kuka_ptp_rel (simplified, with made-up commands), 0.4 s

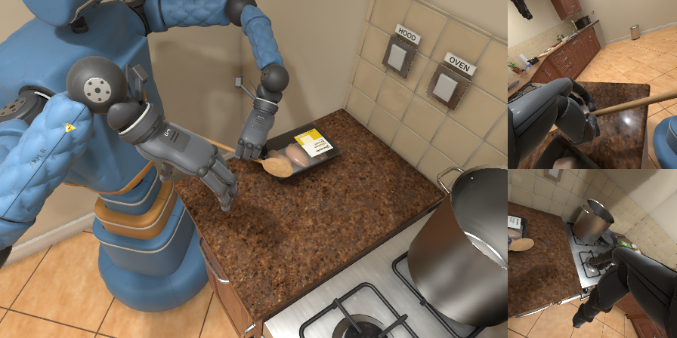R joints 113 67 -66 112 85 -99 43, 468 -340 311, 0 0 -100, 100 0 0, 96, tips 17 -13 122, 29 106 123, 6 107 125, -18 107 121. L joints 102 16 -101 82 132 -50 -36, 472 -71 85, -22 -10 -97, -2 99 -10, 0, tips 18 -33 108, 24 -53 109, 6 -45 64, -14 -43 57. Torso joints 345. Camera 641 -666 774, -14 62 -77, 97 23 0

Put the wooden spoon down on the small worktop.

R: PTP_REL {A1 -0.12, A2 -0.03, A3 -0.07, A4 0.09, A5 -0.09, A6 0.09, A7 0.10}
L: PTP_REL {A1 -1.91, A2 -10.37, A3 -3.29, A4 -9.02, A5 -2.35, A6 6.90, A7 5.68}
SET_torso({t1 0.9})
